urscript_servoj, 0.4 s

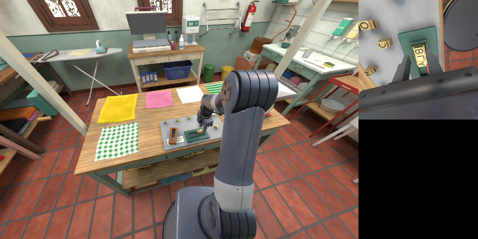R joints -4 38 89 0 52 71, 511 30 81, 1 0 -100, -92 -38 -1, 35. Torso joints 535. Base. Camera 20 158 699, 67 3 -74, 5 -100 0
servoj([-0.0619, 0.6695, 1.5601, 0.0049, 0.9026, 1.2355])
rq_move(174)
set_torso([0.535])
set_base([0.000, 0.000, 0.0000])

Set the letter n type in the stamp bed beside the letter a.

servoj([0.1144, 0.7562, 1.3989, 0.0109, 0.9827, 0.7042])
set_base([0.000, 0.000, 0.0001])
